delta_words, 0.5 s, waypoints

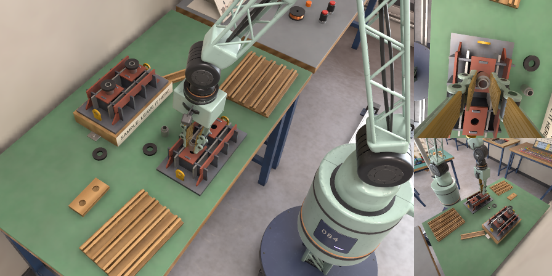R -7 1060 784, -7 100 5, -83 -9 55, 26. Base. Camera 2001, 3 80 60, 100 -3 0

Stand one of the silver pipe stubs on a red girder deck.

R right 1 down 11 near 1 tipleft 1 close 26 B500500500
